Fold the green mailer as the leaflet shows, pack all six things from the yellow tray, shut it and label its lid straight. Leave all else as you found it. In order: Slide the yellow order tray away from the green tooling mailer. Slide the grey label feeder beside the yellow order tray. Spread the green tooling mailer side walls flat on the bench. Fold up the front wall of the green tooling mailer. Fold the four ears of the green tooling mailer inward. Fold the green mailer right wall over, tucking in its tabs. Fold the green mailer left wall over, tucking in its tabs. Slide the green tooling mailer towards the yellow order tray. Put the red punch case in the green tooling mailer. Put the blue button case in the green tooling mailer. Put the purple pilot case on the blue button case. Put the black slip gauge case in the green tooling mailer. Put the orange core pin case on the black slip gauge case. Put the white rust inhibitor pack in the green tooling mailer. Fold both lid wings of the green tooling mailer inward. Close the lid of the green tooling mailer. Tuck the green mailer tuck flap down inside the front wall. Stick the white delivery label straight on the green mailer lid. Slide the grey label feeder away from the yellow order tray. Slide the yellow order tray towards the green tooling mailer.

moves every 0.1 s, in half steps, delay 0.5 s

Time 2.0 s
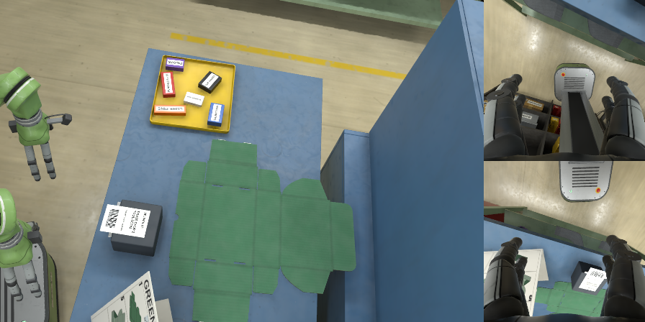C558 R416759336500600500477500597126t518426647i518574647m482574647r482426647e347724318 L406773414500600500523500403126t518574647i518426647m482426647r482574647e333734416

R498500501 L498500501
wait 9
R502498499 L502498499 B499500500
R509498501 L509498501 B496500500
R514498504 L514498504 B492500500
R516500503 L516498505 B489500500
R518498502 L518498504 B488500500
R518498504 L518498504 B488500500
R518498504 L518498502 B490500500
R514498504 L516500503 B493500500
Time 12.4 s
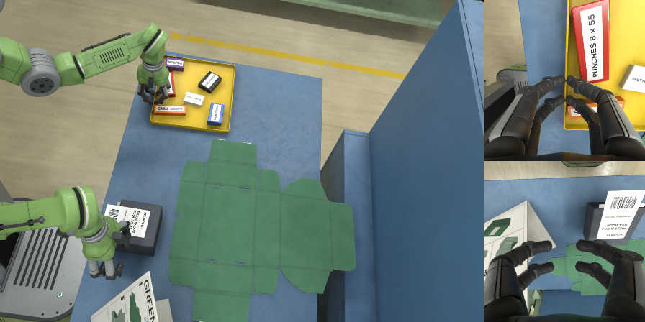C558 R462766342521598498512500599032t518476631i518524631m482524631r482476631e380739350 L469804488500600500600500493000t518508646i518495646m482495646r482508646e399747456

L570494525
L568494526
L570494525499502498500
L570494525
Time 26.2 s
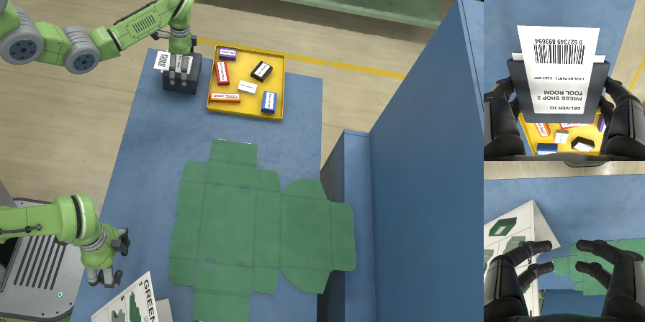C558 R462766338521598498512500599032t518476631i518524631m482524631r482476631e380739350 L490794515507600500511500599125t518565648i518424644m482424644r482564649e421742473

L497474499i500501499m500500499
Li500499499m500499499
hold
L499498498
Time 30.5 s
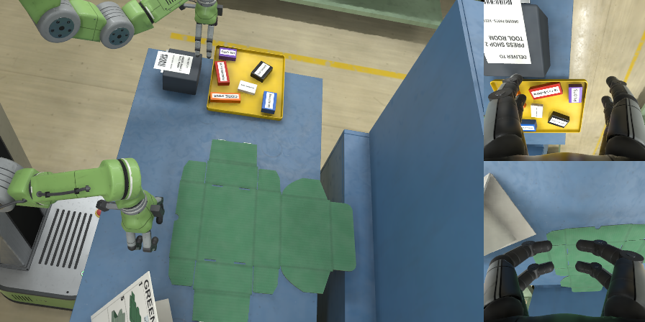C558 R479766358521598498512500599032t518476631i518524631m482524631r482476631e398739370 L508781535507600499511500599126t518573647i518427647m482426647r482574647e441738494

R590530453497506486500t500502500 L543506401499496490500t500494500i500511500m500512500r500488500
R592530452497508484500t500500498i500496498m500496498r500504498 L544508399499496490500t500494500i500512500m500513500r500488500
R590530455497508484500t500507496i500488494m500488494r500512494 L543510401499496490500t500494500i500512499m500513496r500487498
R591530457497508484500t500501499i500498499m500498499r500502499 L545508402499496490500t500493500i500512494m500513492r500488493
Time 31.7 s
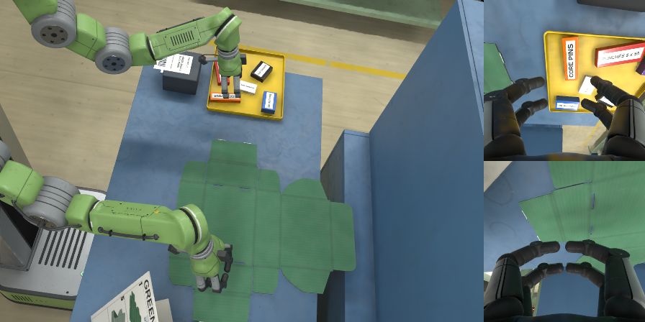C558 R526782338538592490524500597007t518487628i518510627m482510627r482491627e428742362 L532786488522598500504499600065t518546646i518466635m482468633r482533635e444743476

R518504490498502494500 L543506403498498488500t500494499r500497500
R505500496 L541506410499496490500t500494500
L538506418499496490500t500493500
L529504437t500494500
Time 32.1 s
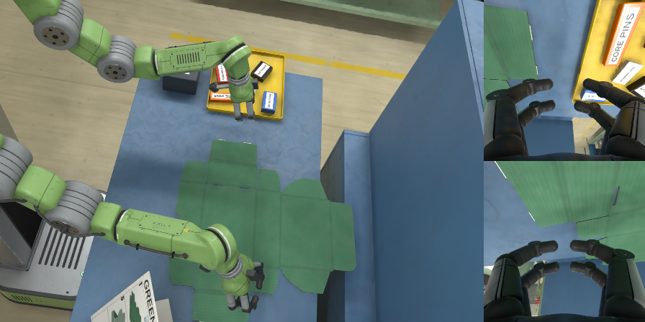C558 R545788329546588486529500596016t518484630i518516630m482516630r482484630e441736358 L543788467529596501500499600038t518532633i518478631m482480631r482522631e448742468

L519502458498500494500t500498500
L508498480t500497498i500506497m500507497r500494497
R496498501 Lt500498500i500500499m500501500r500499500
Li500499500m500499500r500501500
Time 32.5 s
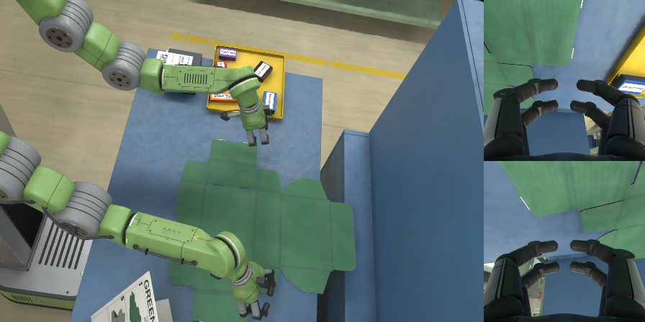C558 R551790327549586485530500595016t518484630i518516630m482516630r482484630e445734356 L553790447536593502498499600024t518523631i518483631m482483631r482517631e454738460

hold
hold
L499500503
R500504500 L501506502500498500500
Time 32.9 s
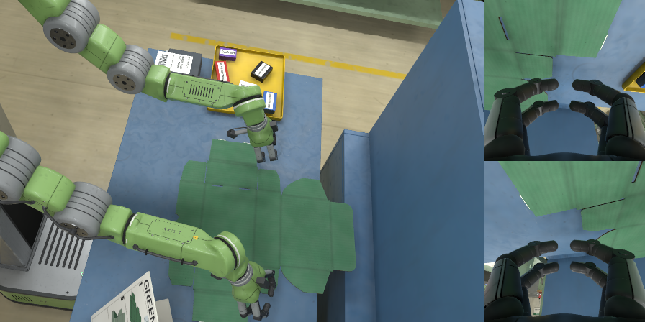C558 R551790326549586485530500595016t518484630i518516630m482516630r482484630e445734356 L558791437539592502497500600017t518518630i518485630m482485630r482515630e458734455

R503516501499502498500 L503516501499498498500
R505532503499504498500 L505532503501498497500
R507550502499504496500 L509550503501496496500
R511554501499504496500 L511554501
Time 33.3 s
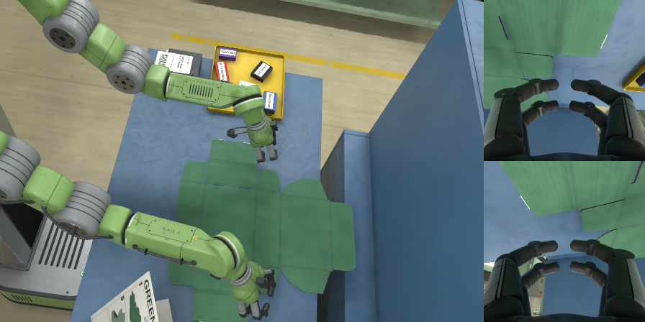C558 R551790326549586485530500595016t518484630i518516630m482516630r482484630e445734356 L558791437539592501497500600016t518516631i518484630m482484631r482516630e458734455

R507554502499504496500 L507552502499496496500
R499540503 L499540503
R487528504 L489528504
R479514511501496502500 L480514509500502500500
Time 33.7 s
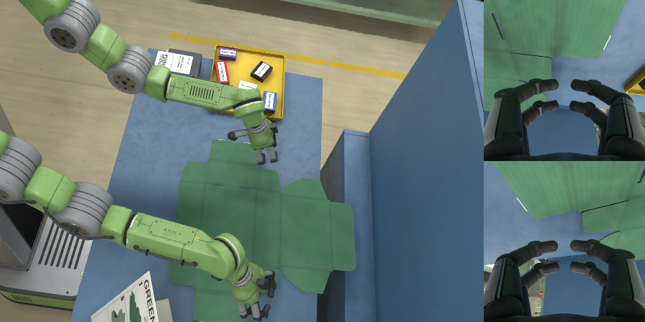C558 R552794326550585484532500595016t518484630i518516630m482516630r482484630e446734356 L559795437540592502496499600016t518516631i518484630m482484631r482516630e459734455

R471504520501492508500 L475506519501506502500
R465504535503488514500 L471504533500508506500
R465506548505482520500t500500501 L472504543499512511500
R467506558506478523500 L473504551500514513500
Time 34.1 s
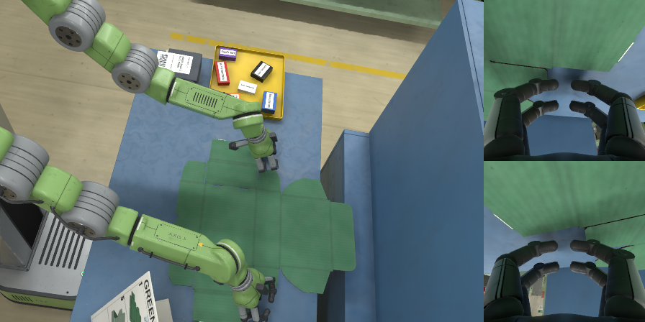C558 R554805326551584482534500594016t518484630i518516630m482516630r482484630e449733356 L561806437541591503493500600016t518516631i518484630m482484631r482516630e461732454

R464506561506478525500i500501501 L472504554500514513500
R456506557506480523500 L462502551502514512500
R445506548504484518500 L451502544501512510500
R431504538504490511500 L440502535500508506500t500501501i500500501
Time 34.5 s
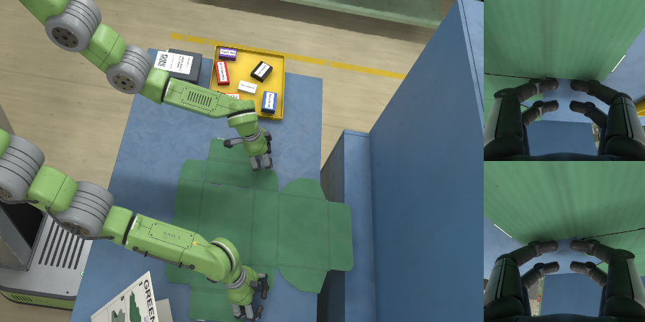C558 R549807330548587485529501596015t518484630i518516630m482516630r482484630e445735358 L557808441540592502496500600015t518515630i518484630m482484631r482516630e457736456

R419504529503496508500i500502502 L427502527
R415504522t500499500 L418502519
R413504519 L417502517t500501501i500499501
R413504519i500502502 L418502519501502502500
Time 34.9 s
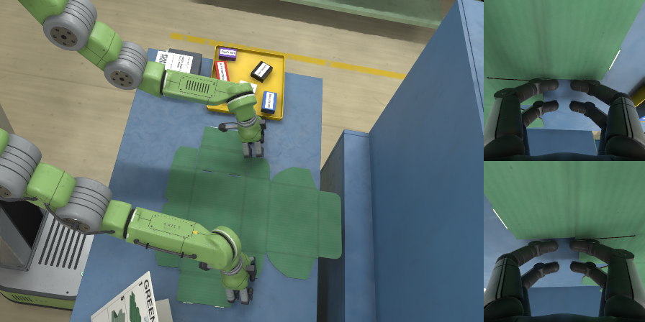C558 R541808342535594494514501599014t518485630i518515630m482516630r482484630e444736360 L551808451532595498506500600015t518515630i518484630m482484631r482516630e454739462

R413504519 L418502519t500501500
R415504518501502502500i500503502 L420502519
R415504518 L421502516
R425504517 L433502514500502500500i500499500
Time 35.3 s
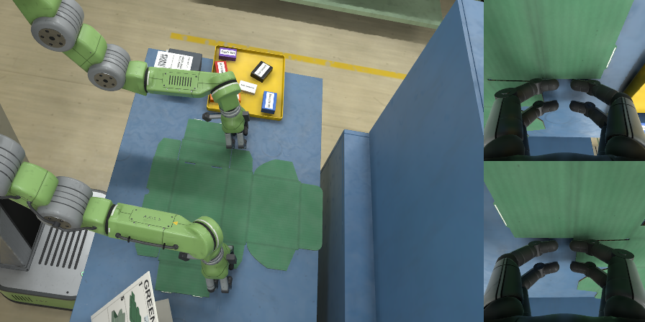C558 R526808348530595497510500599015t518484631i518515630m482516630r482484630e431744364 L536808456530595497510500600015t518516631i518485631m482484631r482516630e440748465

R441504514 L447502512
R463504508i500502501 L467500507t500499500
R480504505 L482500504
hold
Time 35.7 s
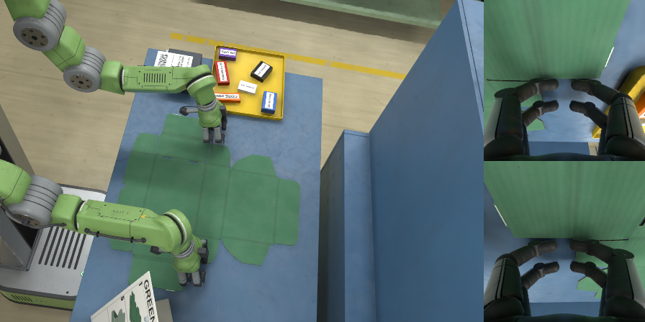C558 R508808351530595497511500599016t518484631i518515631m482516630r482484630e414750367 L520808460530595497511500599016t518516631i518484631m482484631r482516630e424753467

hold
R496502501
hold
hold
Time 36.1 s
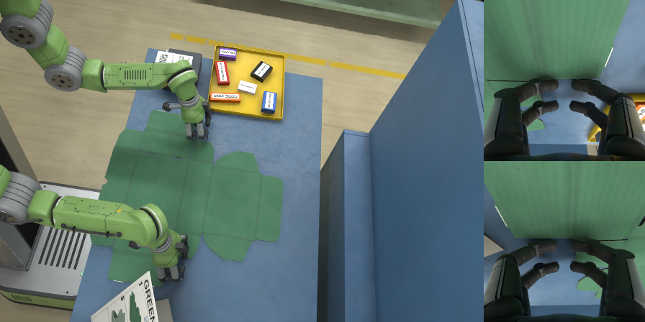C558 R496808353529596497511500599017t518484631i518516631m482516630r482484630e402752369 L508808462530595497511500599017t518516631i518484630m482484631r482516630e413755468

Li500500501
hold
Ri500502502 L498500501
L499502503i500501500
Li500501500
Li500501500
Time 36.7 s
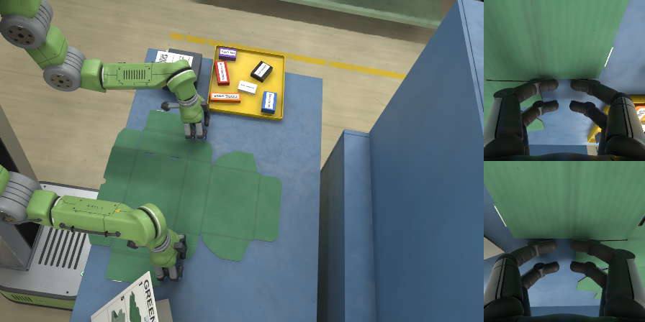C558 R496808354529596497511500599017t518484631i518516630m482516630r482484630e402752369 L508808462529596497511500599016t518516631i518484631m482484631r482516630e413755468

Li500499500
Ri500501502 Lt500501500 B499500500
B491501500
B475502500
Li500500501 B461503500
Ri500503503 B455503501
Lt500502502i500499502 B458503501
Lt500501501 B469502500
Ri500502501
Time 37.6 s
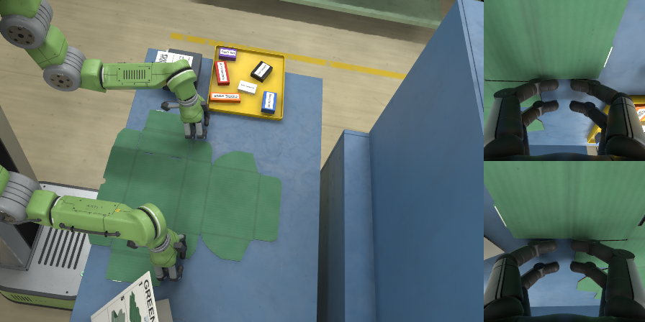C558 R495808354529596497511500599016t518484631i518516630m482516630r482484630e401752369 L507808463529596497511500599015t518515630i518484630m482484631r482516630e412755469

Ri500500499 Lt500499500
Ri500499498 Li500500499
Ri500499499 L508504497
Li500499501
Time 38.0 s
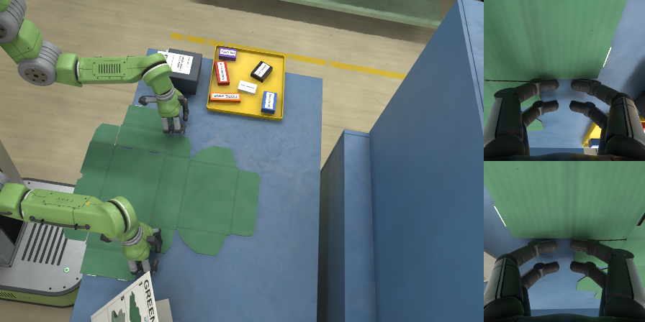C558 R476808357529596497511500599017t518484631i518516632m482516630r482484630e383752372 L488808466530595497511500599016t518516631i518484631m482484631r482516630e394755472

Rt500500501
Ri500502502 Lt500502501
Li500499501
hold
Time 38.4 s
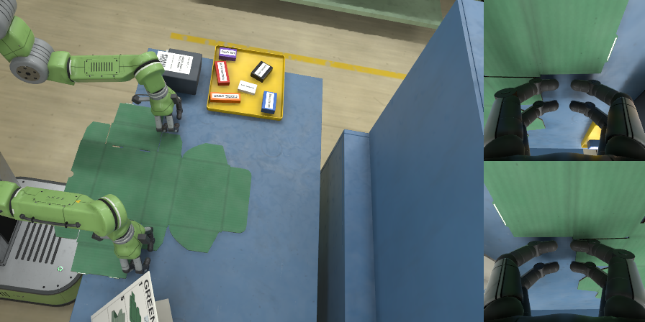C558 R475808358529596497511500599016t518484631i518515630m482516630r482484630e381752373 L487808466529596497511500599014t518515630i518485630m482484631r482516630e392755472

hold
R500500500 L500500500
hold
Rt500498500i500503501m500502500r500498500 Lt500502501i500497501m500498500r500502500
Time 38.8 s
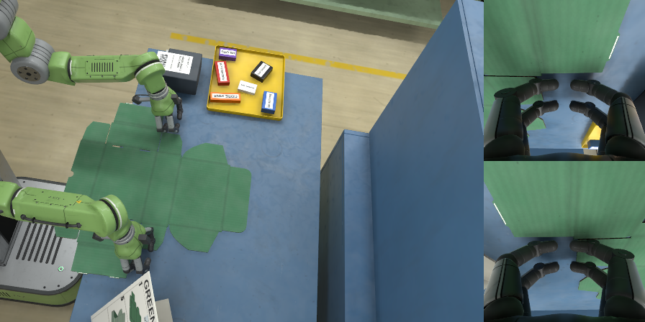C558 R474808358529596497511500599015t518484631i518515630m482516630r482484630e380752373 L486808467530595497511500599015t518516631i518484631m482484631r482516630e391755472

R500490500t500493500i500510501m500507500r500493500 L500490500t500509500i500490500m500493500r500507500
R504480501t500492500i500513501m500508500r500492500 L502480499t500516501i500483500m500487500r500513500
R518466502498490501500i500509500 L496470493500500500500t500517503i500482503m500484504r500516504
R533458504494476502500i500502499 L482464485501500502500t500513508i500483511m500482511r500518511
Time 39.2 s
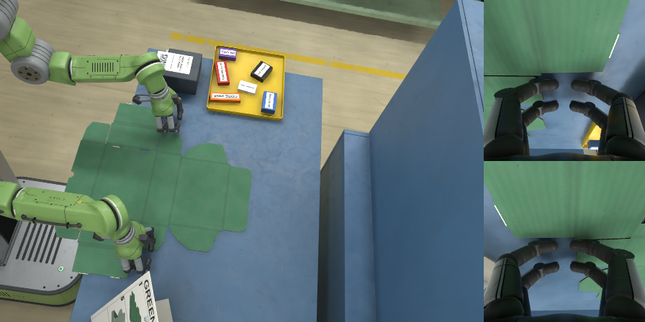C558 R474808358529596497511500599015t518484631i518516630m482516630r482484630e380752373 L487808466529596497511500599016t518516630i518484630m482484631r482516630e391755472

R556456509489454504500i500498499 L459468472501500504500t500514514i500488514m500485514r500515514
R574460513485434507500 L433480459501500508500t500514512i500484511m500482511r500518511
R592464517482420508500 L415492448501500510500t500515507i500484506m500482506r500518506
R599468519479412507500 L405496443501498510500t500516502i500484502m500484502r500516502
R600470521479408507500 L402498442499498511500m500490500
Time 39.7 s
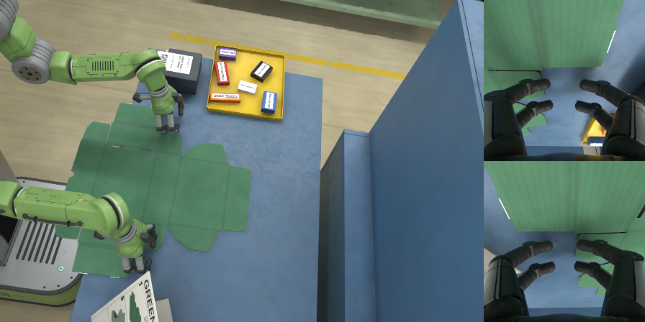C558 R476805358529596497508500600034t518476631i518526631m482523631r482477631e382751373 L487805466529596497511500599045t518531632i518470631m482473632r482528631e392755472

R601468523479406507500 L400500443499500511500
R598468522479408507500 L398500442499500511500
R593470519481414506500 L398500442499500511500r500501500
R573476516484432503500 L404500446499500511500
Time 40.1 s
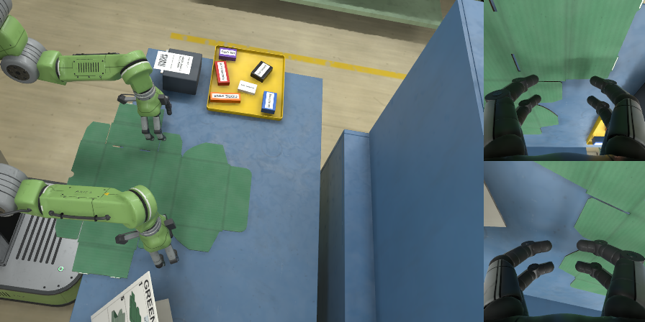C558 R491796361525597499464510593033t518476631i518525630m482524631r482476631e400745371 L474800458525597498511499599084t518549647i518449646m482449647r482551646e384755472

R551482512488452502500 L411500448499500511500
R527492506494472500500 L426498457499500509500
R509494501 L447498469500500506500
L469500483499500504500
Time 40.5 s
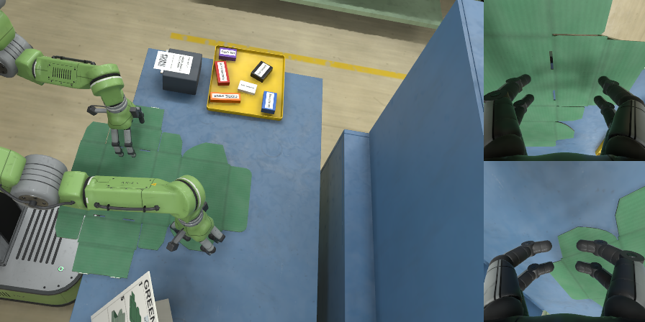C558 R513791366519598500414517548033t518476631i518525630m482524631r482476631e424732371 L454800445519598499510499599105t518561647i518440647m482440647r482560647e373754477

hold
hold
R500500500
hold
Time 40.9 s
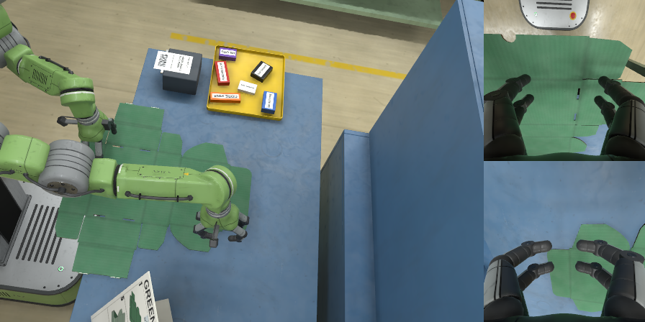C558 R525787369517599498402517510033t518476631i518525630m482524631r482476631e437719372 L436800434513599499510499600105t518561647i518440647m482440647r482561647e369753483

hold
hold
hold
R496498499
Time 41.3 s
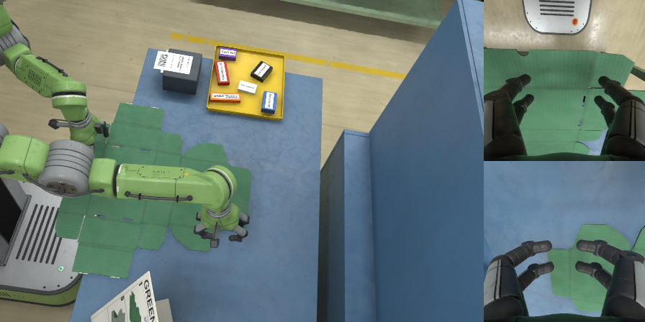C558 R525787368517598498402517510033t518476631i518525630m482524631r482476631e437720372 L432800432511599499510500600105t518561647i518440647m482440647r482561647e369753484

R496498499 L497498499
hold
hold
Rt500500503i500493503m500494503r500506503 L498500501
Rt500517504i500492504m500492504r500508504
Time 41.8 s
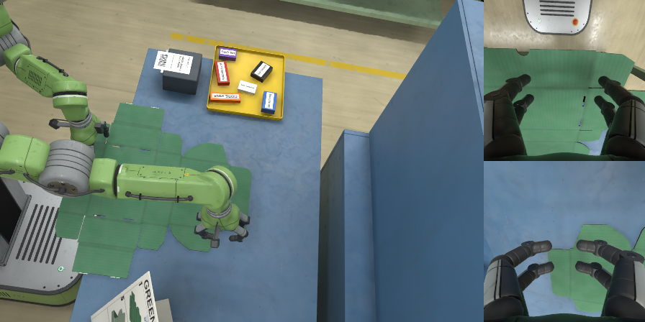C558 R525787368517598498402517510033t518476631i518525630m482524631r482476631e437719372 L432800432511599499510500600105t518561647i518440647m482440647r482561647e369753483

Rt500516504i500487496m500487496r500508503
Rt500518501i500485492m500485492r500508503
Rt500510501i500485491m500485491r500508502
Rt500506501i500487490m500487490r500508502
Rt500502502i500487490m500487490r500509502
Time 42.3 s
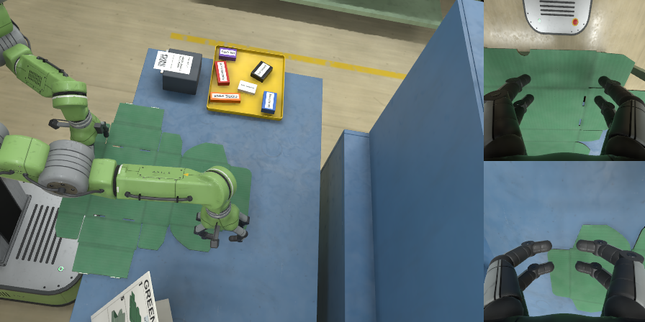C558 R525787368517598498402517510032t518476632i518523631m482523631r482477631e437720372 L432800432511599499510500600105t518561647i518440647m482440647r482561647e370753483

Rt500501502i500488489m500488489r500509502
Rt500499503i500490488m500490488r500505502
Rt500498503i500490488m500491488r500501504
Ri500491490m500492489r500497504
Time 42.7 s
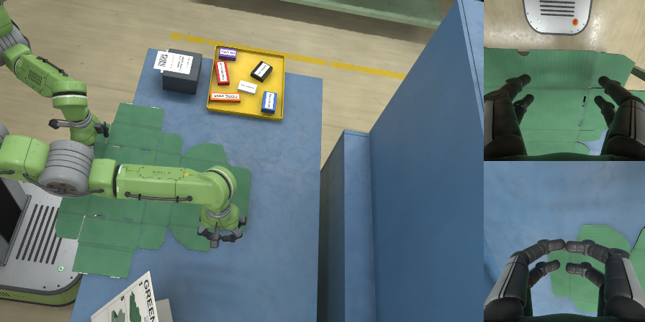C558 R525787368517598498402517510000t518495636i518508627m482507626r482486636e437720372 L432800432511599499510500600105t518561647i518440647m482440647r482561647e370753484

Ri500492492m500492492r500496504
R496500499i500492493m500492493r500495505 L498502501
R496510499i500493493m500494494r500495504 L497510499
R494526500501500502500 L496520499
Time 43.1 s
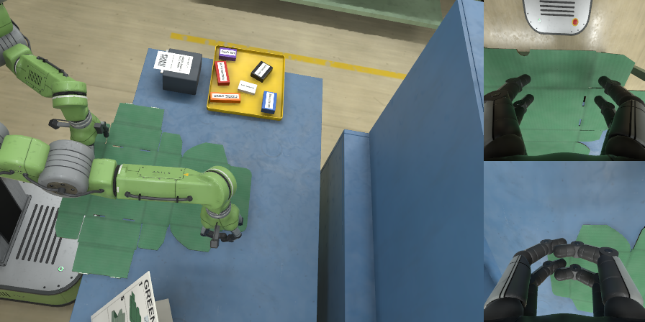C558 R525787368517598498402517510000t518496639i518493614m482492613r482496639e437720372 L432800432511599499510500600105t518561647i518440647m482440647r482561647e370753484

R492544501499500504500 L495528497498500494500
R491552499499500504500m500499499 L495530497498500488500
R489552499501500504500 L496528499498500482500
R487540500 L494522502497500480500
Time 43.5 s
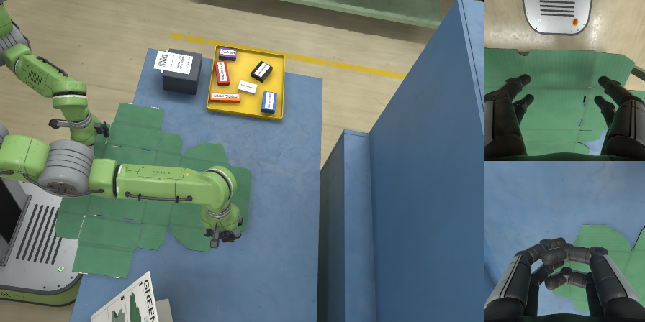C558 R525787368517598498402517510000t518495641i518483602m482482602r482492644e437720372 L432800432511599499510500600105t518561647i518440647m482440647r482561647e369753484

R478524503 L494514502497500484500
R470512504 L496506501499500490500
R466500505 L498494501
R470490504 L502480499
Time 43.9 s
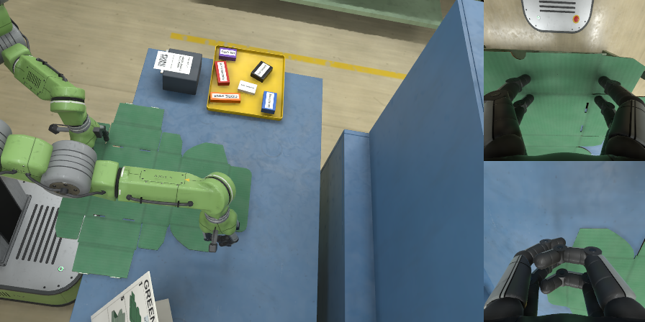C558 R524796368514599498402515510000t518495641i518478598m482479598r482489647e438720372 L432805431514599499510500600105t518561647i518440647m482440647r482561647e368753486

R480484503 L520466497499500496500
R487484500r500501500 L540462495499500492500
R494488500r500502500 L569468492499500485500
L589478489498500482500
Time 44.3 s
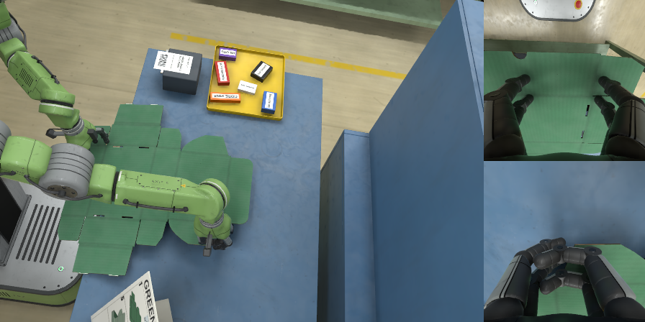C558 R520802368514599499401514510000t518495641i518478598m482478597r482489647e435724372 L431808431526597497510500600106t518561647i518439646m482439647r482561647e365753491

L587490490498500482500
L573500492499500484500
Rr500500499 L545516495500500487500
R496492501 L518526498
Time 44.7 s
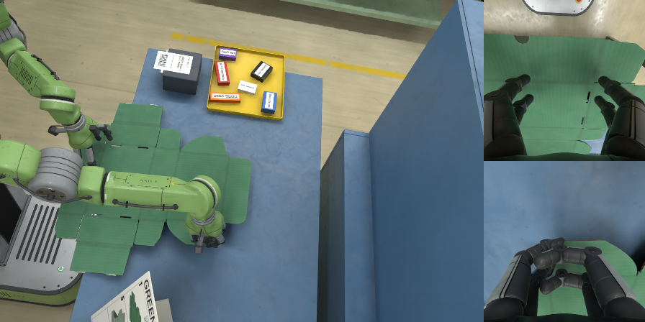C558 R515799369514599499402514510000t518495641i518478598m482478598r482488647e430728373 L436802431529596497510500600106t518561647i518439646m482439647r482561647e366753489

R490474501499500498500 L502526499
R482452502 L498520501
R470430504499500496500r500501500 L496516501
R458414506498500494500t500503496
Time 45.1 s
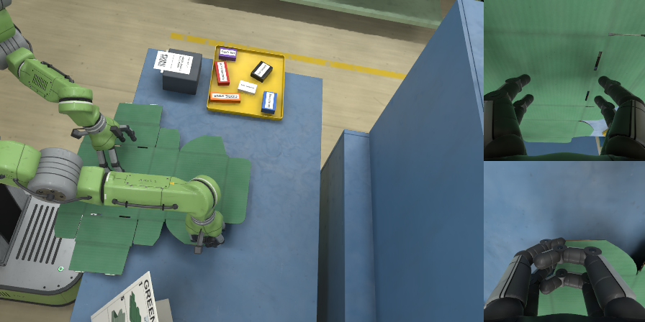C558 R515799369514599499401514510000t518495641i518478598m482478598r482489647e430728373 L454800429539592496510500600106t518561647i518439646m482439647r482561647e371755481

R443410507500500494500t500502496r500504500
R433414508501500496500t500502496r500505499 Li500499501
R424422511499500496500t500502496r500506499 Lt501498500
R417432511499500496500t500504495r500505498
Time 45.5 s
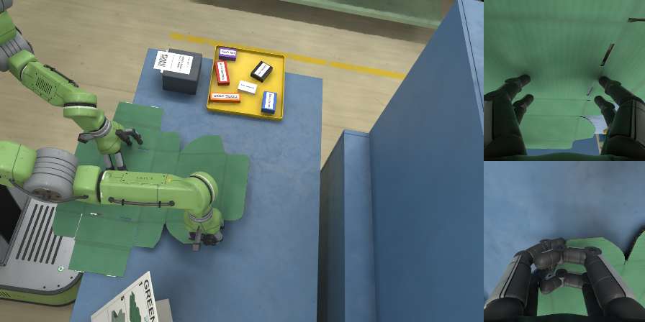C558 R513794369515599499402515510000t518495641i518478598m482478598r482488647e427729373 L457803429542590495510500599106t518561647i518439646m482439647r482561647e372755481

R409444512499500498500t500506494r500503498
R401454512499500498500
R395468514499498498500 Li500499501
R394478512499498496500t500496508r500497501 Lt501498501
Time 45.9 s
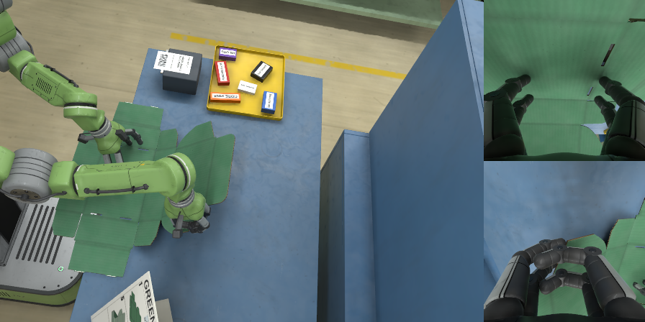C558 R502776370521598498403521510000t518495638i518478598m482478598r482489647e415732373 L457803429542591495510501600106t518562646i518440646m482439647r482561647e372755481

R393492513501500496500t500494511
R391504514501500497500t500493511r500497502
R393522513500500500500r500499501 Lt500497501
R398536511500500500500t500498502r500502500
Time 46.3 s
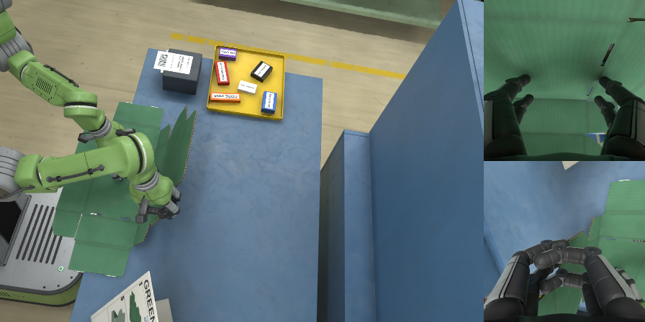C558 R484763372525597497404526510000t518499633i518478598m482479598r482492646e398734374 L457803429542591495510501599106t518562646i518439646m482439647r482561647e372755481

R420536508t500500497r500504498
R443526507t500495499r500506497 Lt501497501
R472516503t500492499r500507496
R490506501t500501497r500507496
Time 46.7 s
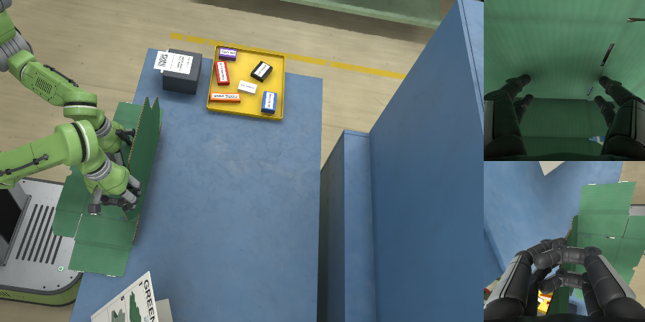C558 R461759374531595497405531509000t518496641i518478598m482478598r482487648e375737375 L457803429542590495510501599106t518561646i518439647m482439647r482561647e372755481

Rt500508496r500509495 Li500499500
R500502500r500510496
R504502499t500501492i500511517m500511517r500505486
R520494497t500490491i500534529m500534529r500494483
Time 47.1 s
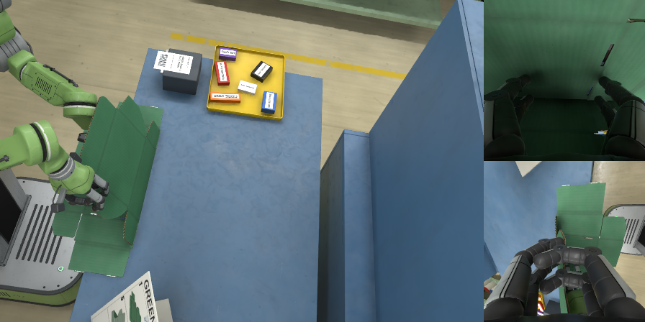C558 R443765376532595497406532509000t518491643i518478598m482478598r482488647e355740374 L457803429542590495510501599106t518561647i518439647m482439647r482561647e372755481

R541484497499500504500t500484493i500537526m500538528r500487479
R569472492499500504500t500482497i500536517m500536517r500478486
R587462490500500506500t500482499i500529508m500532509r500478495
R583454489t500485506i500525512m500533513r500486511
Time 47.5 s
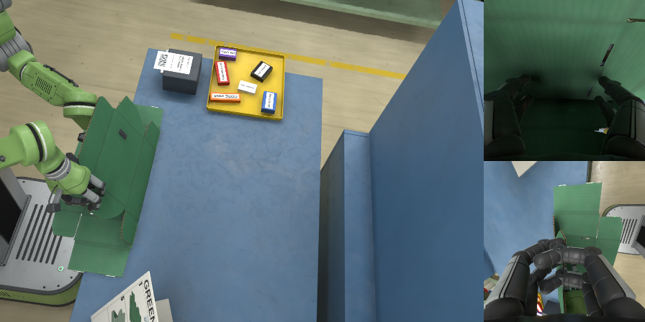C558 R442765376531595497406531509000t518494640i518478598m482478598r482488646e354740374 L457803429542590495510500599106t518561647i518439647m482439647r482561647e372755481

R561448488501500502500t500485513i500522517m500542519r500485523
R513464483499500498500t500489514m500536516r500491520
R464486481498500494500m500513509r500495511
R430514488499500492500m500491502 Lt501497500
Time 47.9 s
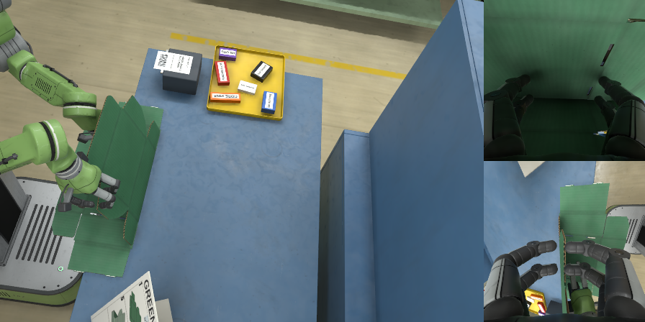C558 R450762375529596497405530509018t518480631i518513627m482511624r482478624e365738375 L457803429543590495510500599106t518561647i518439647m482439647r482561647e372755481

R418538500500500494500m500484500r500500501e394524506
R418556515499500496500e391526503 Le499502503
R423566528t500498500m500494500 L498518501501498504500
R427570533499500498500 L498518501503498509500i500499501
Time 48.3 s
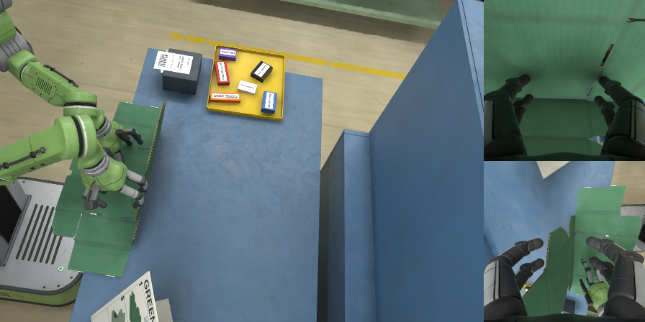C558 R462753373527596497404527509068t518459643i518543645m482557645r482456643e379732375 L457803429542591495510500599106t518561647i518439646m482439647r482561647e372755481

R427570533m500499500e401524476 L501520502503498516500e508500493
R427570533 L501522502505498521500
R430570536500500500500e418504443 L500522500505498526500t502497501e518498483
R445574544499500498500 L500524500505498528500
